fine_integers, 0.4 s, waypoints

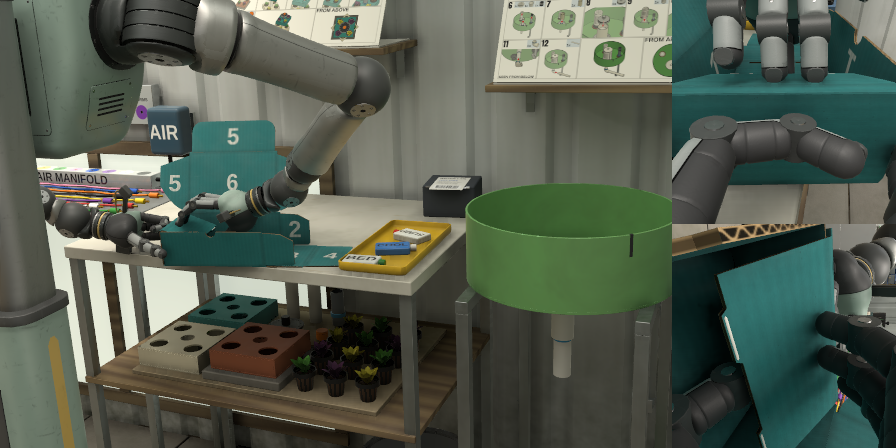R 440 30 872, -22 89 -40, -3 40 92, 30, tips 0 -18 142, 23 28 147, 0 29 146, -23 43 147. L 426 68 857, 24 -96 -17, -97 -23 -7, 126, tips 0 80 143, 23 22 99, 0 -81 143, -23 -75 147. Base. Camera -975 -1035 1371, 85 44 -28, 44 -89 -6
43968,2979,87249,2230,-24862,-16218,2952,0,-1809,14162,2303,2834,14671,0,2913,14623,-2303,4345,14736,42623,6837,85704,14967,-12609,13363,12610,0,8022,14316,2303,2168,9866,0,-8084,14338,-2303,-7519,14691,0,0,0

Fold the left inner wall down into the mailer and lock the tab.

43970,2980,86746,2220,-25083,-15925,5061,0,-3374,14512,2303,3424,14671,0,3407,14725,-2303,3280,14710,42663,6813,85693,14991,-12573,13368,12610,0,7362,14631,2303,2195,9865,0,-8118,14292,-2303,-6737,14968,-4,6,0
